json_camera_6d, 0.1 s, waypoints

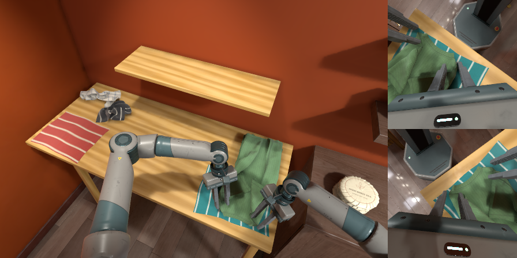R 255 368 950, -33 72 61, -36 -69 62, 36. L 118 313 999, 11 87 48, -93 25 -25, 36. Base. Camera 983, 2 -67 -74
{"right": {"position": [0.255, 0.368, 0.950], "rotation": [-0.871, 0.010, -0.491, -0.361, -0.692, 0.625], "gripper": 0.036}, "left": {"position": [0.118, 0.313, 0.999], "rotation": [0.340, 0.418, -0.842, -0.934, 0.253, -0.252], "gripper": 0.036}, "base": [0.000, 0.000, 0.000]}

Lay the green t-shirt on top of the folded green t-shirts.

{"right": {"position": [0.252, 0.378, 0.960], "rotation": [-0.867, 0.020, -0.497, -0.371, -0.691, 0.620], "gripper": 0.036}, "left": {"position": [0.117, 0.322, 1.009], "rotation": [0.339, 0.419, -0.842, -0.934, 0.254, -0.250], "gripper": 0.036}, "base": [0.000, 0.000, 0.000]}
